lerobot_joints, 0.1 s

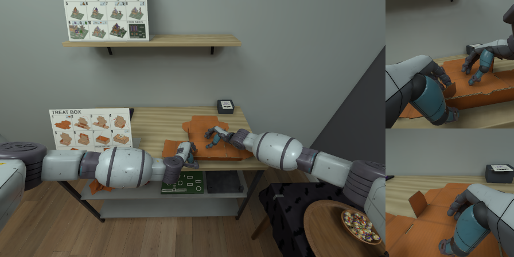R joints 66 42 -81 82 46 -17 70, 804 -105 28, 11 60 -79, 99 -2 13, 60, tips 21 17 153, 30 98 155, 6 98 155. L joints 77 37 -107 108 -9 -57 128, 671 -14 49, 36 -41 -84, -93 -12 -34, 40, tips 21 -25 154, 30 -93 155, 6 -76 155. Torso joints 557. Base. Camera 127 -1 707, 76 -1 -65, -1 -100 0
{"right_j1.pos": 65.7, "right_j2.pos": 41.9, "right_j3.pos": -81.5, "right_j4.pos": 81.7, "right_j5.pos": 46.0, "right_j6.pos": -17.4, "right_j7.pos": 70.3, "right_grip.pos": 51, "right_thumb_x.pos": 21.4, "right_thumb_y.pos": 17.4, "right_thumb_z.pos": 152.9, "right_index_x.pos": 29.7, "right_index_y.pos": 97.8, "right_index_z.pos": 154.5, "right_middle_x.pos": 6.3, "right_middle_y.pos": 98.0, "right_middle_z.pos": 154.6, "left_j1.pos": 76.8, "left_j2.pos": 37.2, "left_j3.pos": -106.9, "left_j4.pos": 108.3, "left_j5.pos": -9.2, "left_j6.pos": -56.8, "left_j7.pos": 127.7, "left_grip.pos": 33, "left_thumb_x.pos": 21.1, "left_thumb_y.pos": -24.9, "left_thumb_z.pos": 153.7, "left_index_x.pos": 30.3, "left_index_y.pos": -93.3, "left_index_z.pos": 154.5, "left_middle_x.pos": 5.7, "left_middle_y.pos": -76.3, "left_middle_z.pos": 154.8, "t1.pos": 557.1, "forward.pos": 0.0, "left.pos": 0.0, "turn_left.pos": 0.0}

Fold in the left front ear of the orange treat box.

{"right_j1.pos": 64.5, "right_j2.pos": 41.5, "right_j3.pos": -80.3, "right_j4.pos": 81.4, "right_j5.pos": 43.8, "right_j6.pos": -17.2, "right_j7.pos": 70.8, "right_grip.pos": 55, "right_thumb_x.pos": 14.4, "right_thumb_y.pos": 13.1, "right_thumb_z.pos": 152.8, "right_index_x.pos": 29.7, "right_index_y.pos": 97.9, "right_index_z.pos": 154.5, "right_middle_x.pos": 6.5, "right_middle_y.pos": 97.4, "right_middle_z.pos": 154.7, "left_j1.pos": 76.8, "left_j2.pos": 36.9, "left_j3.pos": -106.8, "left_j4.pos": 108.3, "left_j5.pos": -9.2, "left_j6.pos": -57.1, "left_j7.pos": 127.6, "left_grip.pos": 26, "left_thumb_x.pos": 22.1, "left_thumb_y.pos": -34.9, "left_thumb_z.pos": 152.7, "left_index_x.pos": 29.3, "left_index_y.pos": -89.3, "left_index_z.pos": 154.5, "left_middle_x.pos": 5.7, "left_middle_y.pos": -74.3, "left_middle_z.pos": 153.8, "t1.pos": 556.3, "forward.pos": 0.0, "left.pos": 0.0, "turn_left.pos": 0.0}
